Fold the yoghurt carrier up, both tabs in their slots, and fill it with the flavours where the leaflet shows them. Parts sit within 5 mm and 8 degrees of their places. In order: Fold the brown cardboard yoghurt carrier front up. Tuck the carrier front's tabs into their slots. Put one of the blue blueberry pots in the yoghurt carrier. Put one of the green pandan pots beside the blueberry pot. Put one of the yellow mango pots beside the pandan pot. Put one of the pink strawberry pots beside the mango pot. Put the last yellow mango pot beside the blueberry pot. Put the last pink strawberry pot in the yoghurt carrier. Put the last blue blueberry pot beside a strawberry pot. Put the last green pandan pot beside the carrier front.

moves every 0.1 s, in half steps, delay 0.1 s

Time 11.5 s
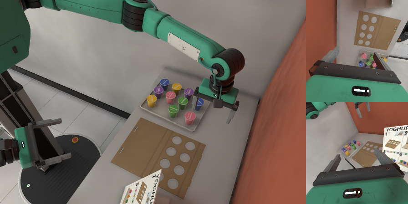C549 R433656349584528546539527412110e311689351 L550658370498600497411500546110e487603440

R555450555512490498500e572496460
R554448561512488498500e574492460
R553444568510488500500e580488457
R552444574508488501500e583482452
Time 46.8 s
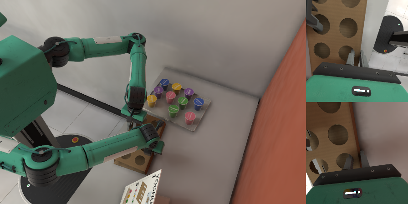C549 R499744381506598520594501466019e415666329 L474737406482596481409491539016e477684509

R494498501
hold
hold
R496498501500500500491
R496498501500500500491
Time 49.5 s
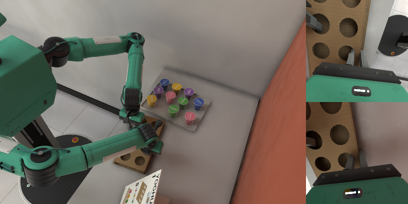C549 R499745381507598519594500465016e415666328 L474742406491597476408501539016e475685512

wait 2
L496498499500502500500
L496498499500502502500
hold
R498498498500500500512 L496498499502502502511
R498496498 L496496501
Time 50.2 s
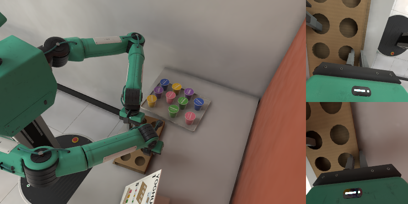C549 R499745381507598519594500465017e415666328 L474742405491597476408501539016e475685512

R496494499500500498504 L498492500500502500516
R495478497 L501478504
R495462493 L501462508
R492450491500500500500 L502452512
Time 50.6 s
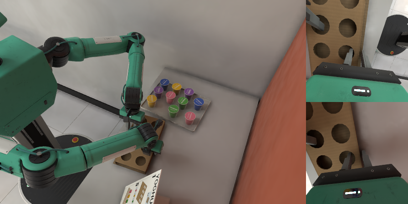C549 R499742380508598519594499465032e415664327 L474739406490597476408501540032e475685512

R492446489 L502452512
R492456491 L501462508
R495470495 L499478504
R496484499 L498490502
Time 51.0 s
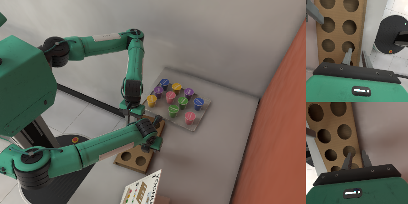C549 R498733378508598519594499465032e414658324 L474731408490597476408501540032e474681514

hold
hold
hold
R489492498502504498500 L509494504498496500503
R480484500506510497500 L525492512494490499510
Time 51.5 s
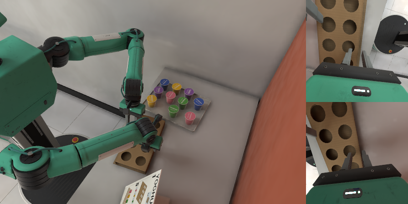C549 R498731378508598519594499465032e413657323 L475730408490597476408501540032e474680514

R463474499511518494500 L545486522489482498500
R451466501515524491500 L560482530486474499518
R445458500516526489500 L573478533484470499500
R441458501517528491500 L577478535483470497518
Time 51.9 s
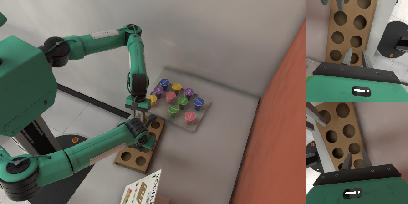C549 R492727378515596524589498454032e408653313 L484728413494595469404504528040e470677522

R441460501517528491500 L578478537483470497500
R445460498518528489500 L578478539483470497508
R448464491518528489500 L578478537481470497500
R448470483516528487500e449462452 L578478537481470497504
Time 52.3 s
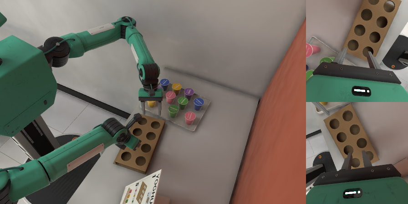C549 R481719378526592530579498438032e398644299 L499724420503591458401507508066e463672531

R450478470513528483500 L578482539483470497500
R452482462513526481500 L580488538483468495500
R454486458515526481500 L578494539483468495500
R454488458515526481500 L580500538483470497500
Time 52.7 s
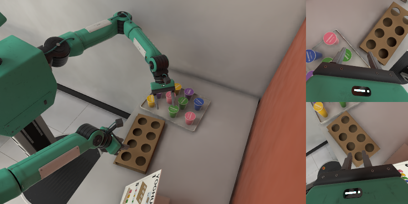C549 R470713372545583533562497422032e386636288 L519720429517583448402508481070e458668536

R454488460513526481500 L580500538483470497500
R456488457513526481500 L578502539481470497500
R458486461511524482500 L578502539481470497500
R463488464509520484500 L579502541483470497500
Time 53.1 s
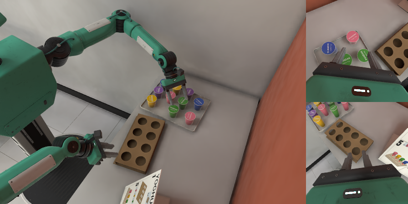C549 R461710363563572531545499411032e372642276 L536721438531576442409506459070e456667538

R475492476506514489500e465534478 L577502541483470497500
R487496486505508493500 L572500538485472497500
L554502529489478496500
L536500518491484497500
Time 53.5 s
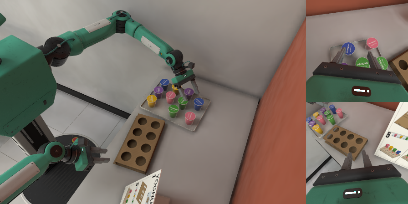C549 R455709358572564527535500406032e363650270 L553722446544568442420501440070e457668537

L514496508
R496498499 L503496504
hold
hold
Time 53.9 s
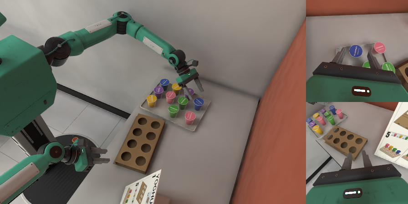C549 R455709357572564527535500406032e362651270 L558722449549565442424499435070e458669537

hold
hold
R498498500 L496496499
hold
R498498500
L496496501
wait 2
L499504496
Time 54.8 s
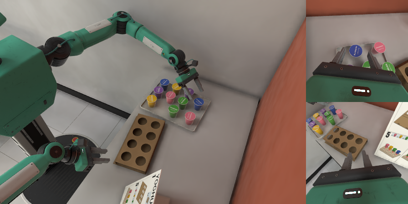C549 R455709357572564527535500406032e363651270 L558722449549565442424499435070e457669537

L503512491
L508526486
L511534484
L513536483
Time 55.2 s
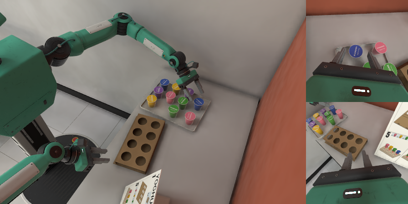C549 R455709357572564527535500406032e363651270 L559725448549565442424499435070e459671535

L511532484500500500478e518516478
L506520489
L503504491
L498502498
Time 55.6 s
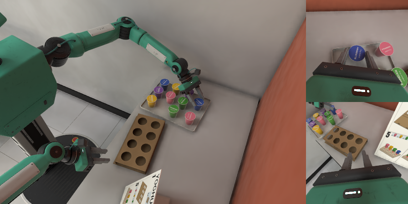C549 R455709357572564527535500406032e363651270 L562732444549565442424499435053e462674532

hold
L498502500
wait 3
L498488500
L498472500
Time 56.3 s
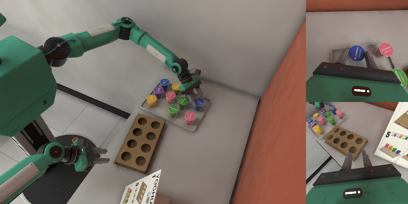C549 R455709357572564527535500406032e363651270 L562732444549565442424499435053e462674531

L495444497
L488426492
L474426478
L461438462
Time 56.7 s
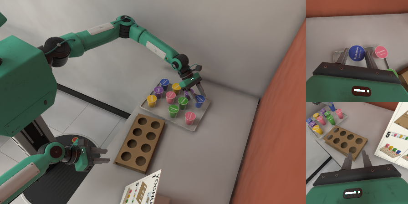C549 R455709357572564527535500406032e363651270 L561723443549566443424499435053e462672533

L445462445500504500500
R498500500 L435478431500506500500
L427490424500508500500
L425494422500510500500
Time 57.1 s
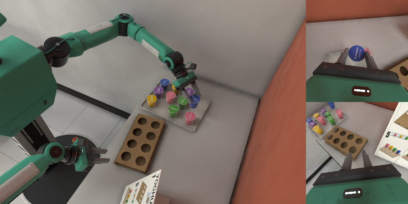C549 R455709357572564527535500406032e363651270 L551714432548566442423500436053e461670533

L423498423500510500500
L423498421500508500500
L423498421498508500500
L425498422498510500500
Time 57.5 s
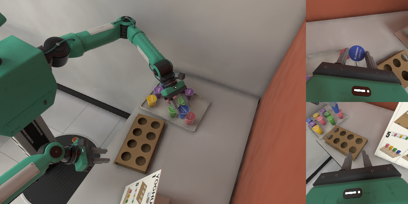C549 R455709358572564527535500406032e363651270 L535714416544566439419500441053e464673530

L425498422500510500500e526518465
L423496423500510500500
L423496423500510500500
L423498421500510500500
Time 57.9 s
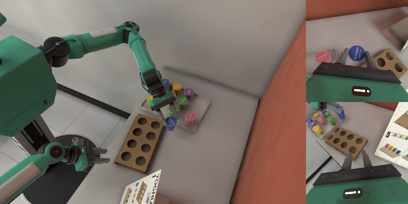C549 R455709358572564527535500406032e363651270 L520714399540565436415500447053e469677523

L425498422500508500500
L425498422500508500500e531530435
L425498422500510500500e530528431
L425498424500510500500e528530428
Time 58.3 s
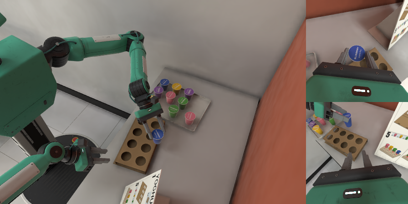C549 R455709358572564527535500406032e363651270 L504714382535566433412499453053e475684511

L431506431e522534431
L443512441498504498500e515532438
L458514461
L476512478500502500500
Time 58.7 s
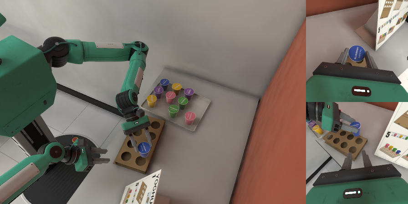C549 R455709357572564527535500406032e363651270 L490715367532565431410500457053e480690497

L488508490
L493502497
hold
hold
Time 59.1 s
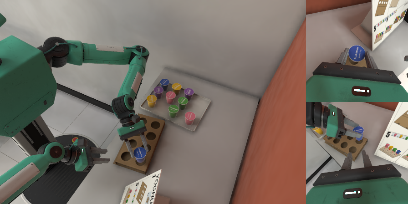C549 R455709357572564527535500406032e363651270 L487718364532565431409499458053e481693493

hold
hold
L500498502
hold
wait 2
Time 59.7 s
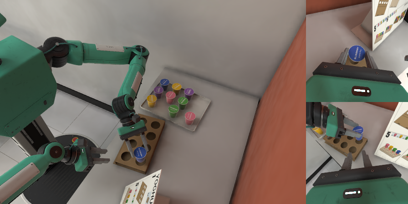C549 R455709357572564527535500406032e363651270 L487717364532565431409499458053e481693494

L496506501
L496514501
L496524503
L496532503
L496540503
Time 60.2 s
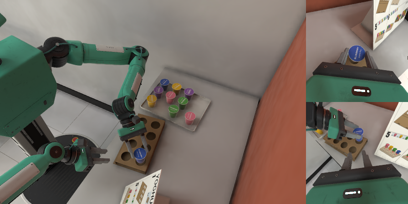C549 R455709357572564527535500406032e363651270 L487721364531565431409500458053e480694494

L496540503
L498538502
L498530500500500500510
L498518500500500500507
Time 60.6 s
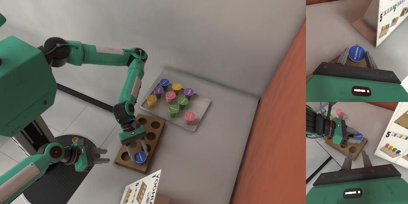C549 R455709357572564527535500406032e363651270 L487730365531565431409499458053e478698495

L498508500
L498504500
hold
hold
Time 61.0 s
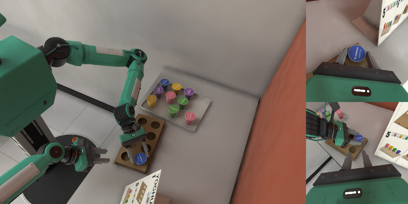C549 R455709357572564527535500406032e363651270 L487733364531565431409499458060e477700495

hold
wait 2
L497486505
L496474509e505482503
L491456518e506474511
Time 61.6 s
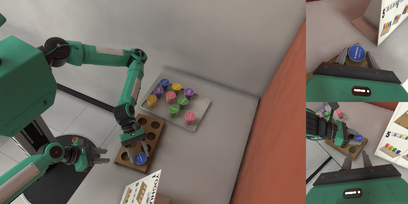C549 R455709357572564527535500406032e363651270 L487732365531565431409499458060e477699496

L491444528500496500503e505470517
L502450542500488500500
L516462556500480500500
L530478566502472500500
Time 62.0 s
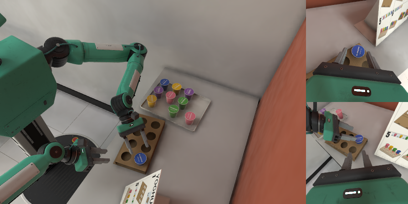C549 R455709357572564527535500406032e363651270 L487721372535565433412499453063e478693500

L541488572502466500504
L544494573500464502500
L544494573500464502500e485478541
L544492573500464500500
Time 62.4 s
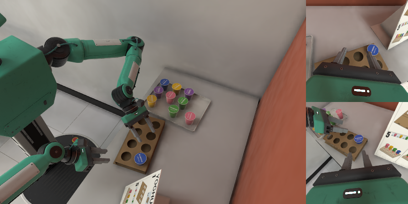C549 R455709357572564527535500406032e363651270 L494719386548566442424499435067e474690510

L544494573502464500503
L544498575502464502500
L544500575502464502500
L542504576502464500500
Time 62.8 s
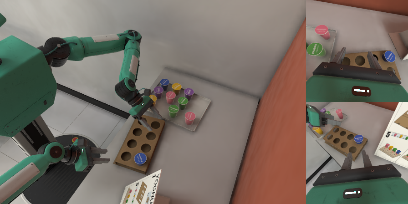C549 R455709358572564527535500406032e363651270 L505719404562567460446499416070e470685518

L542506574500464500500
L540508574500464500500e487482521
L540506576502462500500
L540506574502464500500
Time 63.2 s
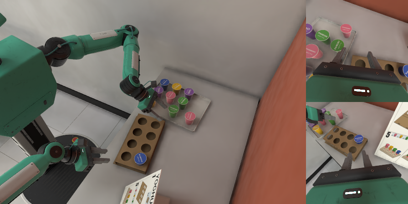C549 R455709358572564527535500406032e363651270 L515720420570567478471499404070e467682525

L537506569500466502500
L526504554500474502500
L516502534502484500500
L507498515502492500500
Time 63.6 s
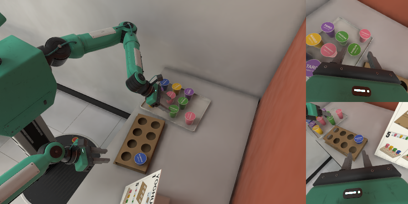C549 R455709358572564527535500406032e363651270 L522722433573568494492499400070e464679528

hold
L498496500
hold
L498498500
L500504500
L506514497
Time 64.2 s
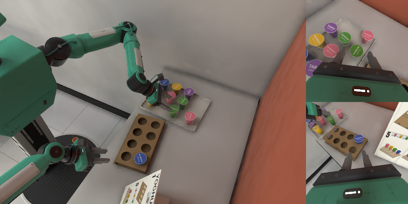C549 R455709358572564527535500406032e363651270 L523722435573568496494500400070e464679528

L511526496
L518534497
L520536498
L518532497500500500479
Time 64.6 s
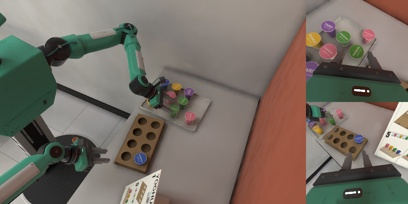C549 R455709358572564527535500406032e363651270 L526727434573568496495500400070e465681527

L512518498
L506508499
hold
hold
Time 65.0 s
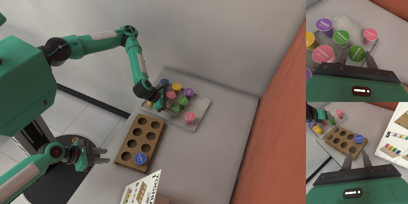C549 R455709358572564527535500406032e363651270 L529732434573568496495500400053e465683526

hold
L498502498500500500500
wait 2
L498488500
L498472498
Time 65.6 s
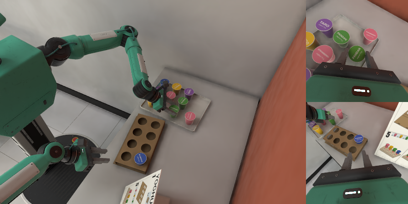C549 R455709358572564527535500406032e363651270 L529732434573568496495500400053e465684526

L495444497
L490426492
L480428479500502500500e514488487
L471440463500506500500e518498478
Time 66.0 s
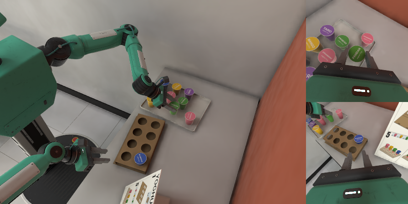C549 R455709358572564527535500406032e363651270 L528723433573568496495500400053e466681526

L467460451500514500500e518504476
L466478447500524498500
L466490449500530498500
L467494451500534500500
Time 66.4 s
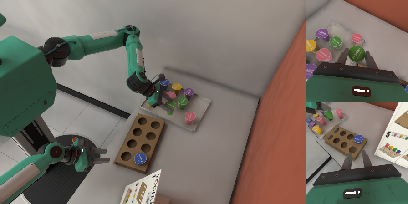C549 R455709357572564527535500406032e363651270 L522714424572568488484500401053e469681522

L467498451500534500500
L464498450500534500500
L464498450500534500500
L467496451500536500500
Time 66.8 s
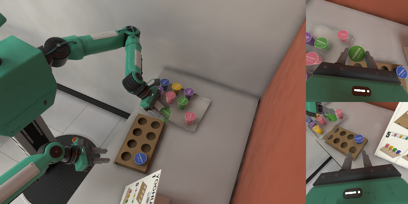C549 R455709358572564527535500406032e363651270 L516714413567568471460500408053e469682521

L465498452500536500500
L465498452498534500500
L465498453498534500500
L463496454500534500500e508498490
